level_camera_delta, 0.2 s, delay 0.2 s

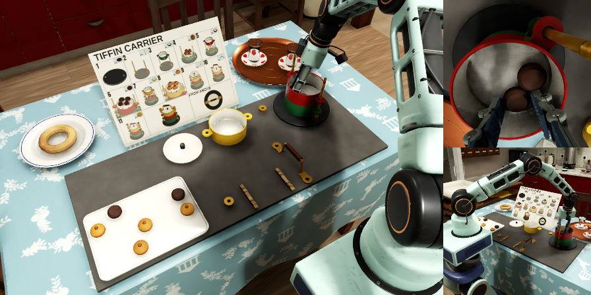R 229 728 878, -21 98 7, -28 1 -96, 41. Base. Camera 829, -2 76 65, 100 2 0

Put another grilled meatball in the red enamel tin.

R501478499500500500500 B500500500
